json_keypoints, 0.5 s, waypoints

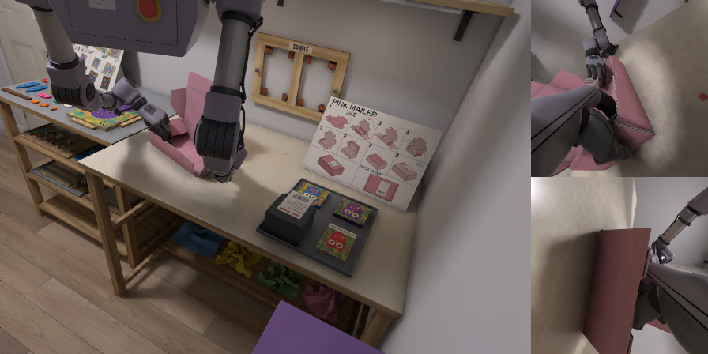R 280 -144 41, 84 -13 -52, 17 98 3, 0, tips 11 39 123, 21 51 126, 5 54 126, -12 43 56, -28 40 51. L 390 89 31, 22 -33 -92, 59 79 -15, 46, tips 11 -16 125, 23 -78 126, 5 -78 128, -12 -44 56, -28 -40 51. Base. Camera -766 -271 676, 82 -6 -56, 1 -99 12
{"right": {"points": [178.5, -127.7, 103.2, 277.9, -153.4, 40.2, 281.4, -133.7, 40.9], "thumb": [11.2, 39.0, 123.4], "index": [20.7, 51.0, 125.7], "middle": [5.0, 54.2, 125.5], "ring": [-11.7, 42.5, 55.8], "little": [-27.8, 40.3, 50.6]}, "left": {"points": [364.2, 128.5, 141.0, 409.8, 115.0, 26.0, 370.8, 62.5, 35.7], "thumb": [10.5, -16.5, 124.6], "index": [23.3, -77.7, 125.7], "middle": [5.0, -77.5, 127.6], "ring": [-11.9, -43.7, 55.6], "little": [-27.8, -40.4, 51.1]}, "base": [0.0, 0.0, 0.000]}

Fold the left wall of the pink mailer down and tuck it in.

{"right": {"points": [177.9, -128.7, 99.4, 276.3, -156.7, 35.8, 280.2, -137.1, 36.4], "thumb": [20.3, 72.0, 106.3], "index": [18.7, 31.2, 116.5], "middle": [5.0, 32.2, 111.5], "ring": [-11.6, 42.6, 55.7], "little": [-27.6, 40.4, 50.5]}, "left": {"points": [367.7, 136.3, 142.8, 405.7, 111.6, 28.5, 374.7, 70.0, 39.5], "thumb": [20.7, -61.7, 109.6], "index": [22.5, -67.9, 126.9], "middle": [5.0, -64.5, 125.6], "ring": [-11.8, -42.8, 56.3], "little": [-27.6, -40.5, 51.0]}, "base": [0.0, 0.1, 0.000]}
